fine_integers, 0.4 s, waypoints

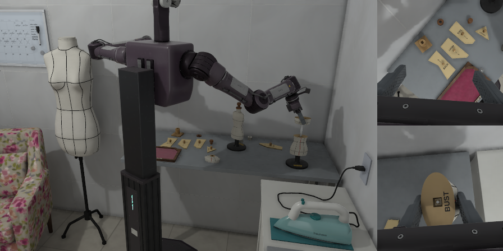R 656 -461 269, 24 -43 -87, -87 -49 1, 53. L 401 332 392, 35 -15 -92, -43 -90 -1, 110. Base. Camera -967 -1039 816, 71 61 -34, 65 -76 0
65559,-46128,26900,24327,-14148,6283,5339,40079,33200,39200,29375,-6666,5859,11000,0,0,0

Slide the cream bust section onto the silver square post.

65541,-46139,21453,24304,-14183,6373,5076,40072,33200,39207,29386,-6670,5865,11000,-10,7,-4
